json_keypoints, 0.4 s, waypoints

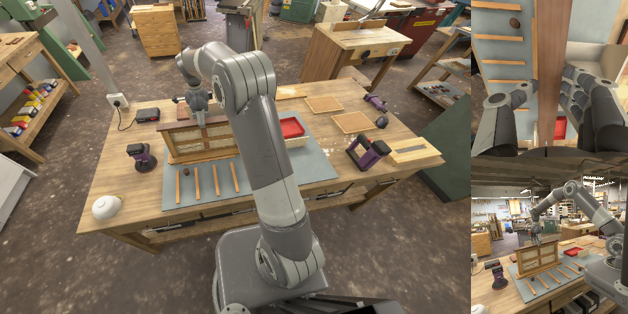R 686 180 266, 5 0 -100, 100 1 5, 39, tips 0 -32 175, 30 30 178, 0 30 178, -30 30 178. Base. Head -11 53. Camera 13 143 846, 59 -11 -80, -19 -98 0
{"arm": {"points": [680.0, 179.7, 385.8, 656.6, 179.6, 264.5, 715.1, 180.5, 267.3], "thumb": [0.0, -32.0, 175.4], "index": [30.3, 29.9, 177.8], "middle": [0.0, 29.8, 177.9], "ring": [-30.3, 29.7, 177.9]}, "base": [0.0, 0.0, 0.000], "head": [-0.190, 0.930]}

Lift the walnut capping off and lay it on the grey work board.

{"arm": {"points": [679.6, 178.9, 395.2, 663.8, 178.9, 274.3, 707.3, 179.6, 276.4], "thumb": [0.0, -7.8, 167.4], "index": [30.3, 16.9, 174.8], "middle": [0.0, 17.8, 174.9], "ring": [-30.3, 16.7, 174.9]}, "base": [0.0, 0.0, -0.001]}
